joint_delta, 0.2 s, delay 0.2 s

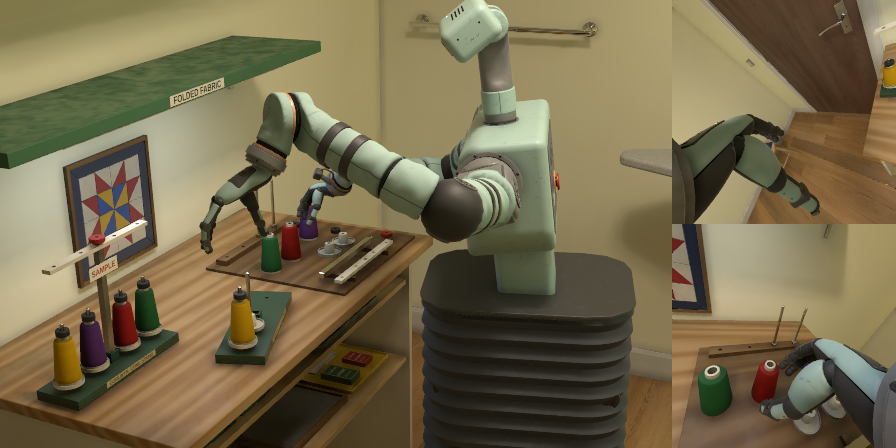R joints 26 52 -23 121 49 -110 146, 512 -304 125, 44 24 -87, 50 -86 1, 46, tips 12 10 104, 17 69 105, 3 69 105. L joints -9 103 42 104 114 -115 97, 409 522 394, 0 0 -100, -71 -71 0, 81, tips 13 10 103, 18 -89 104, 3 -90 105. Torso joints 245. Base. Camera -64 1917 948, 21 -92 -34, -98 -21 -3

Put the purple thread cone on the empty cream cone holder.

R430596609466549553491501t500501500i501500500m500500500 L500501499500499502499500 B500500500
